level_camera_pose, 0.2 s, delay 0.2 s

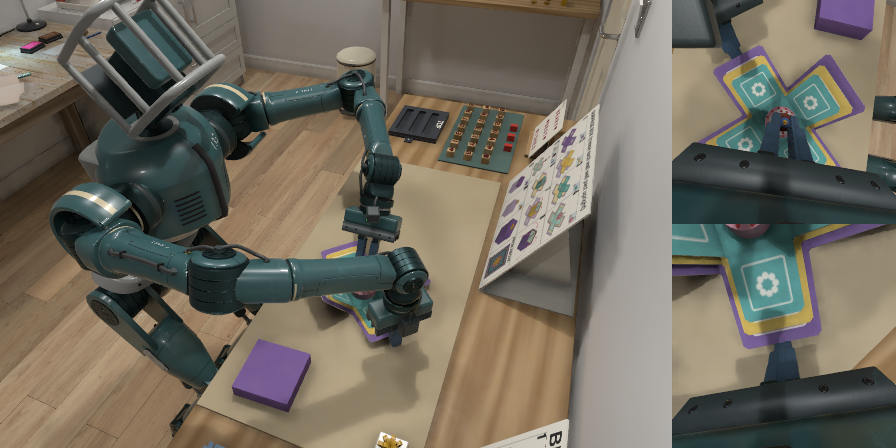R 90 816 592, -3 100 7, 93 0 38, 0. L 34 761 731, -19 86 -46, -92 0 39, 12. Base. Camera 837, -2 66 75, 100 3 0
R522704398497600507593500538000 L509690433481586454408500539012 B500500500

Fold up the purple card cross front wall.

R522699400490597523593500537000 L509692433481587454408500539008
